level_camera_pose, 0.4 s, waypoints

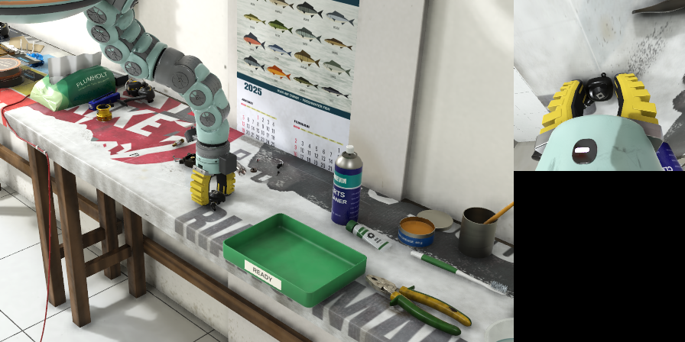R -80 779 1396, -1 100 0, 71 0 70, 43. Camera 1512, 1 46 89, 100 -2 0
R480695599499600500571500570043

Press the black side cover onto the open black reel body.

R480696599499600500571500570040
